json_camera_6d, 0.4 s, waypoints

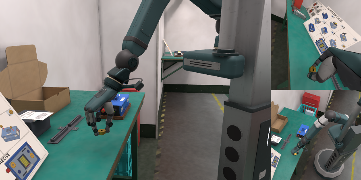R -112 127 682, 2 97 26, -85 15 -50, 14, tips 16 23 124, 16 58 127, 7 45 66. Base. Camera 376, -1 -97 -26
{"arm": {"position": [-0.112, 0.127, 0.682], "rotation": [0.524, 0.213, -0.824, -0.851, 0.150, -0.503], "gripper": 0.014, "thumb": [0.016, 0.023, 0.124], "index": [0.016, 0.058, 0.127], "middle": [0.007, 0.045, 0.066]}, "base": [0.000, 0.000, 0.000]}

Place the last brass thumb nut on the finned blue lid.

{"arm": {"position": [-0.141, 0.038, 0.792], "rotation": [0.331, 0.242, -0.912, -0.944, 0.105, -0.314], "gripper": 0.000, "thumb": [0.017, 0.032, 0.123], "index": [0.017, 0.049, 0.125], "middle": [0.007, 0.044, 0.067]}, "base": [0.000, 0.000, 0.000]}
